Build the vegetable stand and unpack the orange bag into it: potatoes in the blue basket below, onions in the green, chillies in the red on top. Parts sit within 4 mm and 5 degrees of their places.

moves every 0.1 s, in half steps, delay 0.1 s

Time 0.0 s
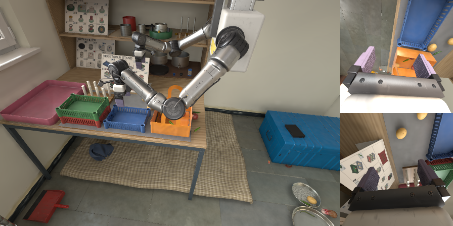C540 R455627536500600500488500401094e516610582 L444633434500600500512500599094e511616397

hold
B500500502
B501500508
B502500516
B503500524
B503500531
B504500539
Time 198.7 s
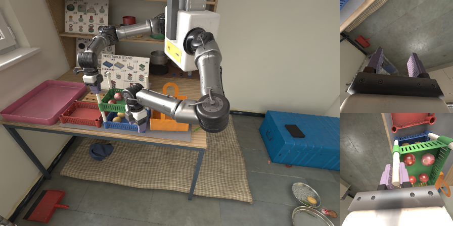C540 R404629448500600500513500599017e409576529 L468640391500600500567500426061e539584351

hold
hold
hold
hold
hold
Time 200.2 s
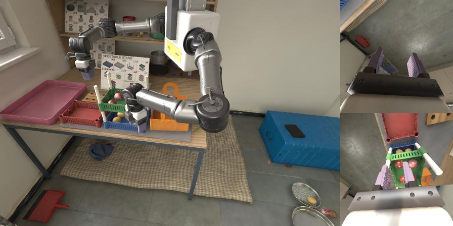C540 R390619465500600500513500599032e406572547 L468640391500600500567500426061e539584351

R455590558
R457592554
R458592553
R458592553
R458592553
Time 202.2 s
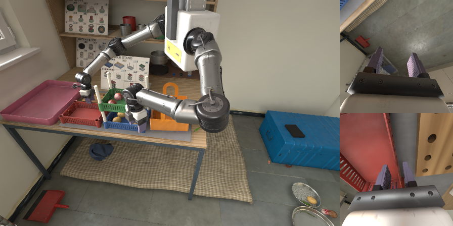C540 R366687495500600500513500599032e415603548 L468640391500600500567500426061e539584351

R500548500
R500534500
R499516502
hold
R500500500
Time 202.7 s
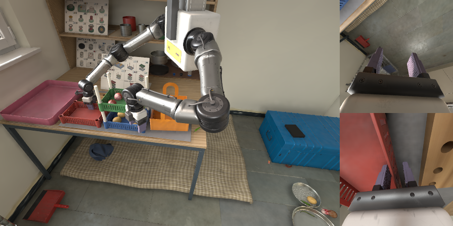C540 R366695495500600500513500599032e418608544 L468640391500600500567500426061e539584351

hold
R501500498500502500468
hold
hold
hold
hold
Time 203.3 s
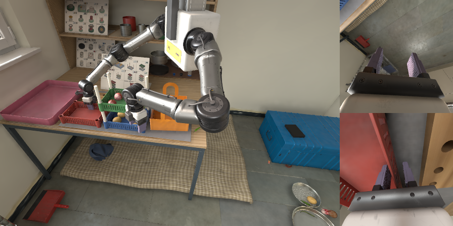C540 R366695495500600500514500599029e418608544 L468640391500600500567500426061e539584351

hold
hold
hold
hold
hold
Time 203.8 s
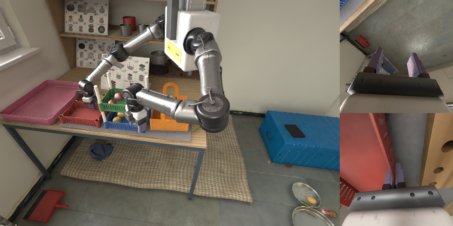C540 R366695495500600500514500599003e418608544 L468640391500600500567500426061e539584351

R498478499
R497454501e481470529
R496424500e474452543
R495404502
R496394500
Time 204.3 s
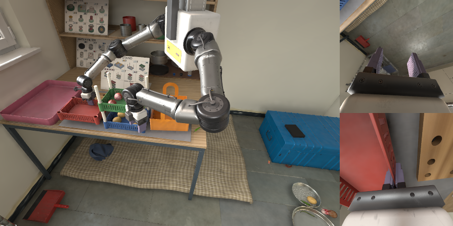C540 R366681495500600501514499599003e414600551 L468640391500600500567500426061e539584351

R496394500
R496394500
R496392500
R496394500498500499500e486444529
R494392499e487442522
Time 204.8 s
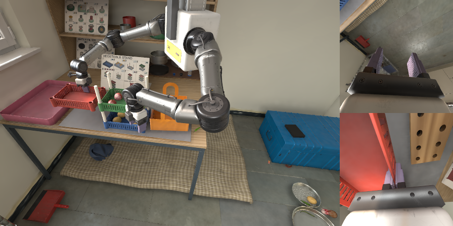C540 R365654495500600501514499599003e409586560 L468640391500600500567500426061e539584351

R493394501498500499500e488444519
R494392499
R496394500
R498394499
R507396499
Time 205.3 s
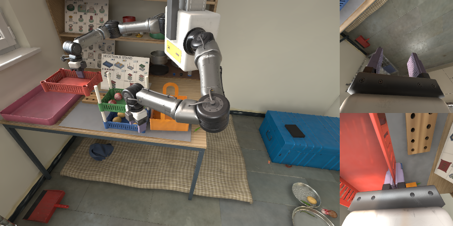C540 R364627496500600500514500599003e407573564 L468640391500600500567500426061e539584351

R521402497
R551424492
R578452488e504478527
R597478486e504484527
R602490484
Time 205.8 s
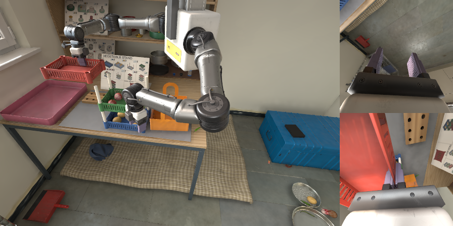C540 R379610493499600500514500599003e408565570 L468640391500600500567500426061e539583351

R603500487
R604498485
R604502485
R604500485
R604500485
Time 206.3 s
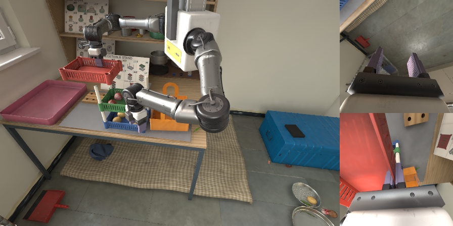C540 R409610490500600501514500599003e408566571 L468640391500600500567500426061e539584351

R603500482e496502482
R603500482496500498500e495498475
R602500484
R594502487
R580504489
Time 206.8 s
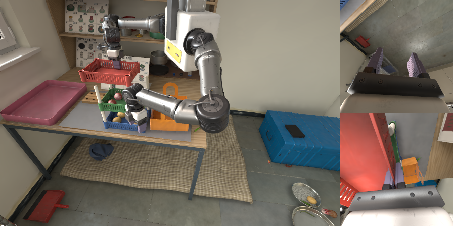C540 R432610486500600500514500599003e406566564 L468640391500600500567500426061e539584351

R554514491
R530522495
R513516497
hold
hold
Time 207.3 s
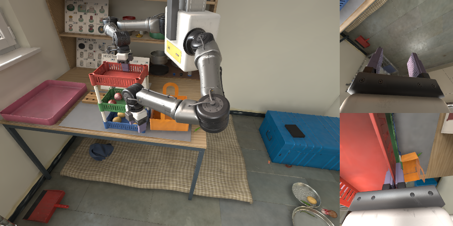C540 R440613485500600500514500599003e406569560 L468640391500600500567500426061e539584351

hold
R500500500
R500504500497498501500
R502508501
R502510501
R500510500
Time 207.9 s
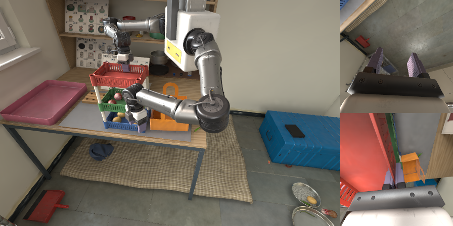C540 R440615485500600499513501599003e406570560 L468640391500600500567500426061e539584351

R498510499
R498510499
R500510500
R500510500
R500510500
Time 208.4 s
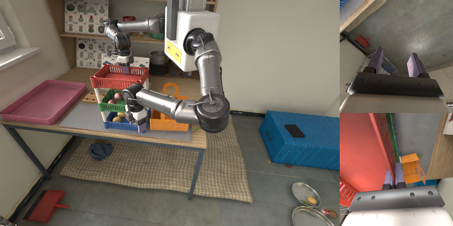C540 R440618485500600499513501599003e406572560 L468640391500600500567500426061e539584351

R501510498
R501510498
R500510500
R500510500
R500508500
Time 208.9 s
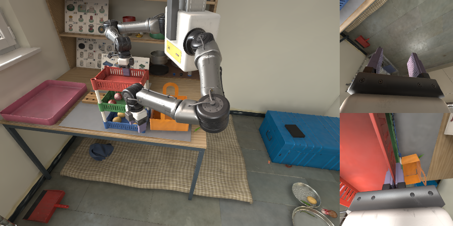C540 R440621485500600499513501599003e407574560 L468640391500600500567500426061e539584351

R498504499
hold
R500500500
hold
R501502498500500500521
hold
